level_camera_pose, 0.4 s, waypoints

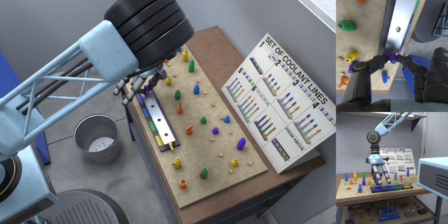R -88 875 704, -12 99 -9, -80 -15 -58, 15, tips 0 -19 174, 30 114 166, 0 19 177, -30 118 163. Base. Camera 957, 0 83 56, 100 0 0
R478719426488599491420485442015t500500500i500500500m500500500r500500500 B500500500

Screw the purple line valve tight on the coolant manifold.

R479719426485599497402485490000t500525488i500493505m500460478r500487509
